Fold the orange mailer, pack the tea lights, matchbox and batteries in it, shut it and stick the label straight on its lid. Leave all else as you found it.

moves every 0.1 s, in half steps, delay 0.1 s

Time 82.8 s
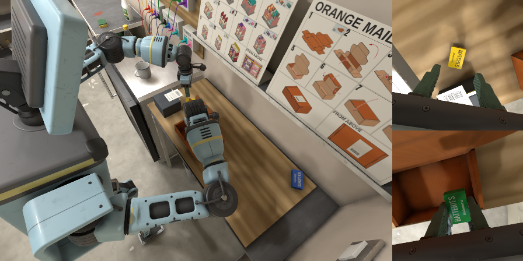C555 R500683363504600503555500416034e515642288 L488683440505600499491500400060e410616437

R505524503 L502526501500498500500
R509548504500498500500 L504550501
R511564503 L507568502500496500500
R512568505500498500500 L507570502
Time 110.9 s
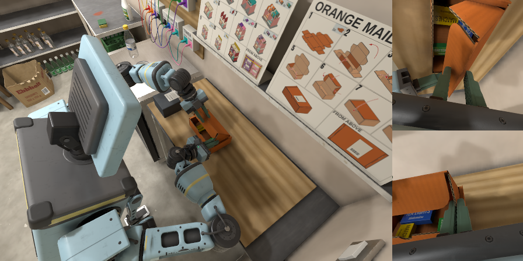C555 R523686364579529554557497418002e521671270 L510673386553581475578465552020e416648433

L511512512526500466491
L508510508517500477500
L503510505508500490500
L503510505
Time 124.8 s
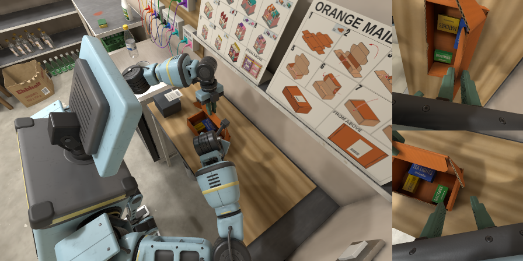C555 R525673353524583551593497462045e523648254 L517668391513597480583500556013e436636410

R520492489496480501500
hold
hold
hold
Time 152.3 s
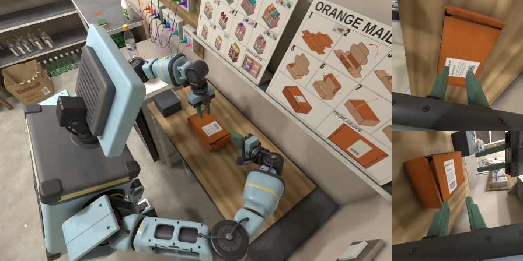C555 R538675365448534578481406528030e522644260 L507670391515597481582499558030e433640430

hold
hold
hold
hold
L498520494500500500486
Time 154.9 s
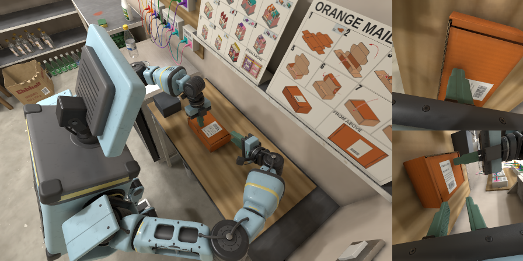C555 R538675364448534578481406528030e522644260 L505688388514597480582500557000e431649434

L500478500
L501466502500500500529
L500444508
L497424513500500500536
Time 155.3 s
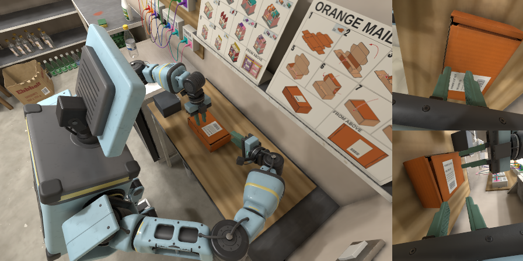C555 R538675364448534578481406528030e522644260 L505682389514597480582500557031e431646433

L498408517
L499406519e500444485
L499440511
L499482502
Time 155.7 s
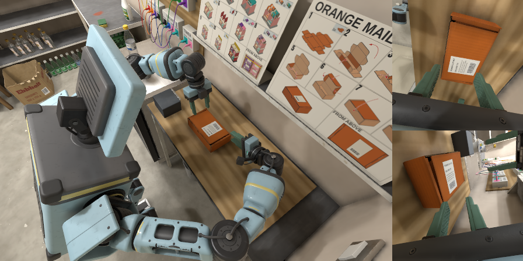C555 R538675364448534578481406528030e522644260 L504662392514597480582499557060e431637431

hold
hold
hold
L500500500
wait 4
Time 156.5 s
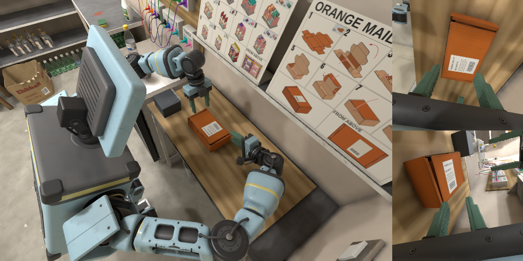C555 R538675364448534578481406528030e522644260 L504662392514597480582500557060e430635431

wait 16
L503516495500500500484
L504534493500500500464
L506546490
L505552488500498500470
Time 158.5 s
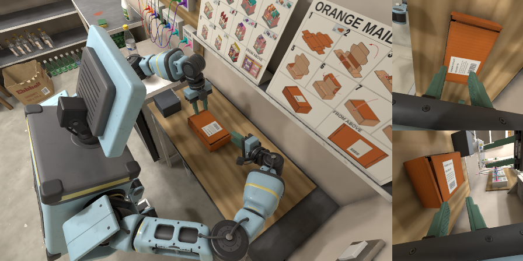C555 R538675364448534578481406528030e522644260 L505667391514597480582500557030e431637431

L503558489
L504562491500500500490
L503560495
L501552498e496524507
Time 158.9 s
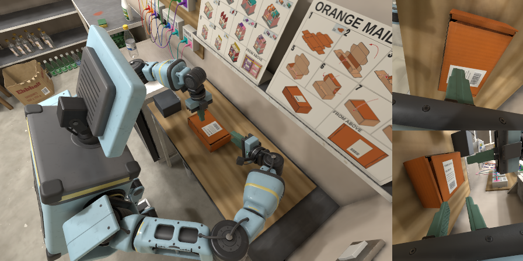C555 R538675364448534578481406528030e522644260 L506678389514597480582500558000e432644432

L500538500e497514505
L500526500
L500518500
L501512502
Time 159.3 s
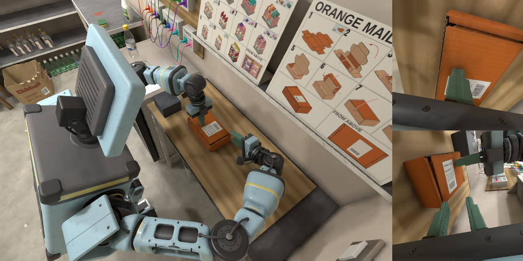C555 R538675364448534578481406528030e522644260 L506688389514597480582500557000e431648433

L501510502
L501510502
L501508502
hold
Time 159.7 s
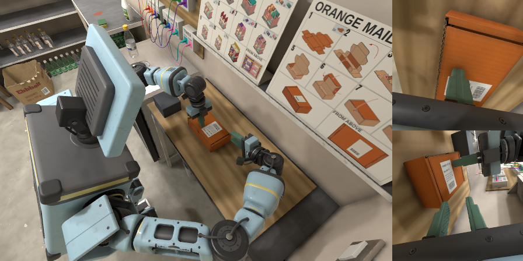C555 R538675364448534578481406528030e522644260 L506689389514597480582500557000e431649433

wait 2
L501500502
L501498502
L500496500
L500494500
L499494498
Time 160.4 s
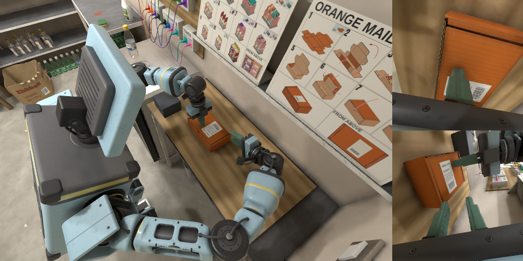C555 R538675364448534578481406528030e522644260 L506689389514597480582500558000e431649433

L500494500
L500494500
L500490500500500500510
L500482500500500500509
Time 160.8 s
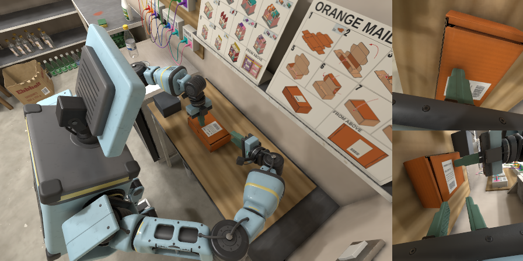C555 R538675364448534578481406528030e522644260 L506688389514597480582500557000e431649433

L500474500500500500516
L499464502
L499454504500500500531
L500446506
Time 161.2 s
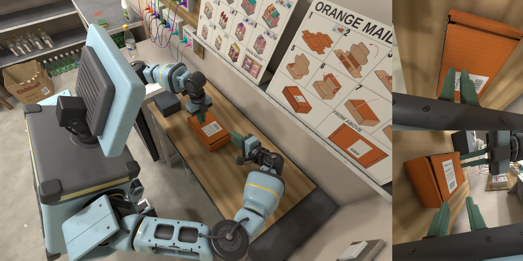C555 R538675364448534578481406528030e522644260 L506683389514597480582500557010e431646433

L498440509500500500540
Re499500498 L498436509500500500529e498460492
L498440507
L499464504
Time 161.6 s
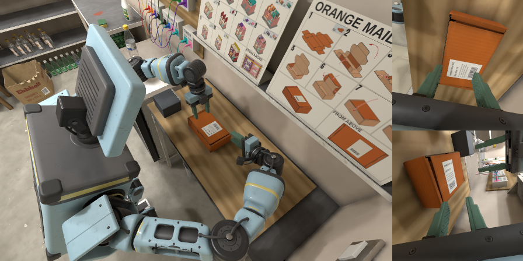C555 R538675364448534578481406528030e522644260 L506669391514597480582500557060e431639431

hold
hold
L500500500
L500502500500500500484
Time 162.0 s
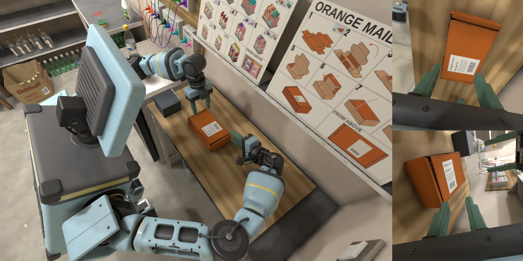C555 R538675364448534578481406528030e522644260 L505665392514597480582500557060e431636431

L501514498
L503528497500500500466
L505538495
L504544493500500500477
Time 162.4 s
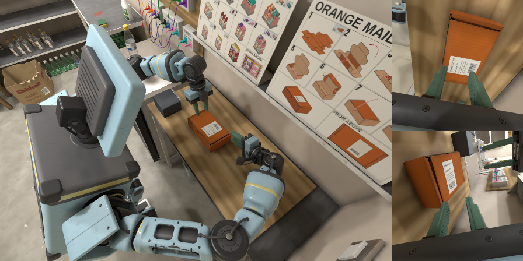C555 R538675364448534578481406528030e522644260 L506667391514597480582500557037e432638431

L502552493
L503556495500500500490
L501556498
L502552499e496522507
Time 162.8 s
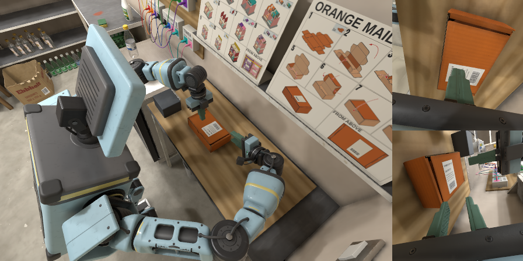C555 R538675364448534578481406528030e522644260 L506677390514597480582500557000e432644432

L500540500
L500526500
L500516500
L500514500
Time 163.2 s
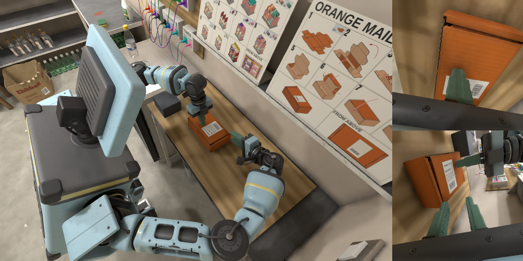C555 R538675364448534578481406528030e522644260 L507688390514597480582500557000e431648433

L500514500
L500512500
hold
hold
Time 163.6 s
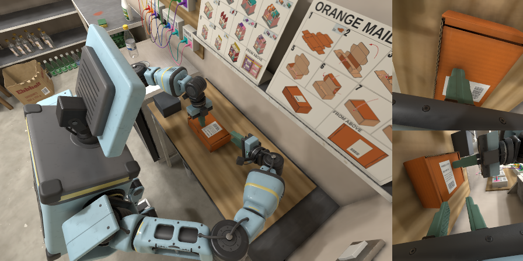C555 R538675364448534578481406528030e522644260 L507690389514597480582500557000e431650433

hold
L501500502
hold
L500498500
L500496500
hold
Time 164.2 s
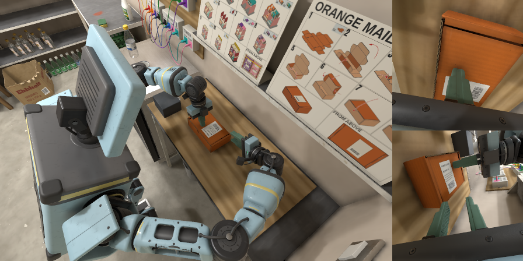C555 R538675364448534578481406528030e522644260 L507690390514597480582500557000e431650433

L500496500
L500496500
L500496500
L500496500
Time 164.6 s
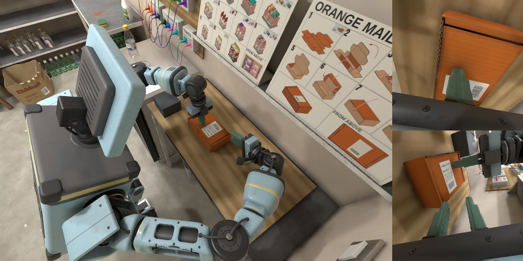C555 R538675364448534578481406528030e522644260 L507689390514597480582500557000e431649433

L500496500
L500496500
L500494500
L500492500500500500510
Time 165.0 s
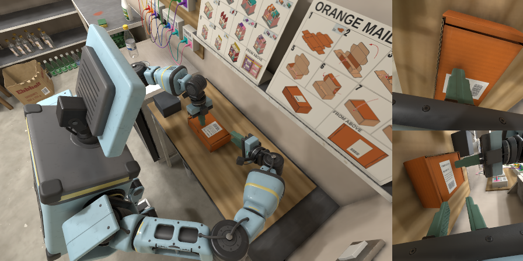C555 R538675364448534578481406528030e522644260 L507688390514597480582500557000e431649433

L500484500500500500509
L500474500500500500516
L498464501
L497454503500500500530
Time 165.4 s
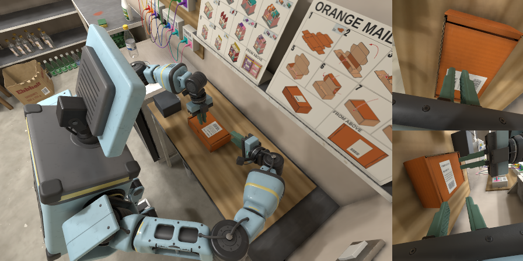C555 R538675364448534578481406528030e522644260 L507683390514597480582500557018e432647433

L495446505
L496440507500500500524
L496438507e498462492
L495440505e496460493
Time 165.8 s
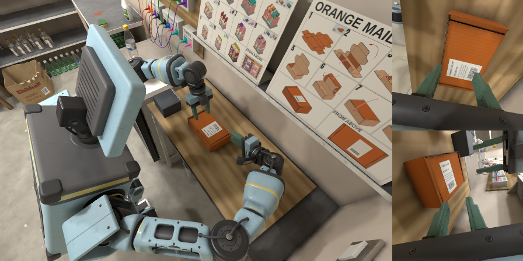C555 R538675364448534578481406528030e522644260 L506671391514597480582500557060e431641432

L499464502
L500488500
hold
hold
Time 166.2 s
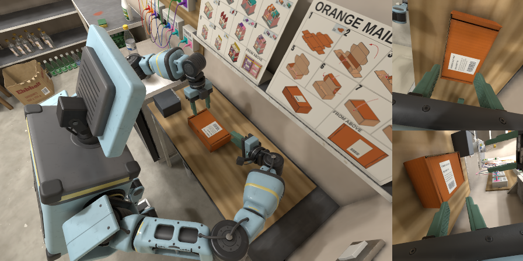C555 R538675364448534578481406528030e522644260 L505664391514597480582500557060e431636431

hold
hold
hold
hold
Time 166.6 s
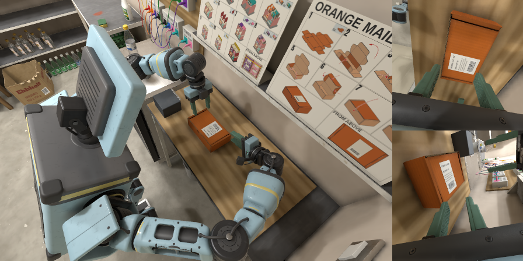C555 R538675364448534578481406528030e522644260 L505664391514597480582500557060e431636431

hold
hold
hold
hold
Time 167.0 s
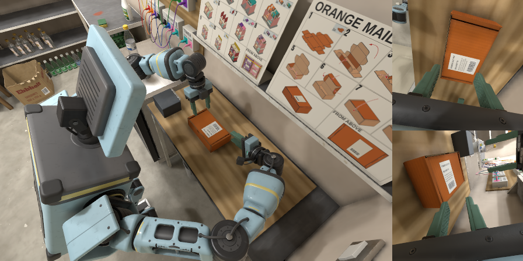C555 R538675364448534578481406528030e522644260 L505664391514597480582500557060e431636431

done
